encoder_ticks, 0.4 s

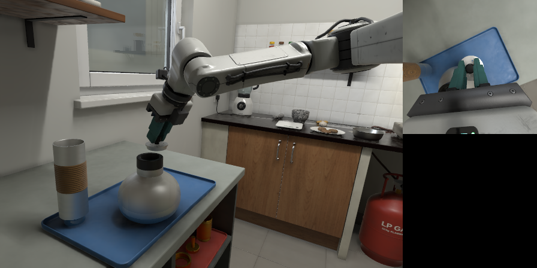R joints 87 92 -104 122 54 -63 -111, 814 -300 171, 48 -21 -85, -39 -92 0, 19. Torso joints 421. Camera 511 253 339, 30 -92 -24, -94 -32 6
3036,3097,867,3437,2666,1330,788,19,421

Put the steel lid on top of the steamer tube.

2923,3137,929,3422,2736,1292,804,0,421
